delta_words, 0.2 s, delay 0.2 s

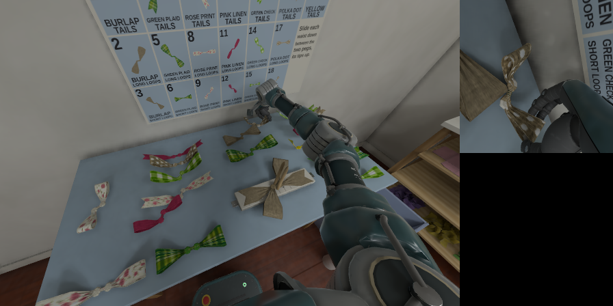R 191 504 687, 54 84 7, -49 25 84, 33, tips 14 20 124, 24 67 125, 7 68 126, -10 40 58, -21 41 53. Base. Head -17 49. Camera 1408, 0 75 66, 100 0 0

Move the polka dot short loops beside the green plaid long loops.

R left 65 up 29 near 17 tipaway 1 ccw 1 close 15t503529492i498487496m499484494r499502498l500501499 B500500500
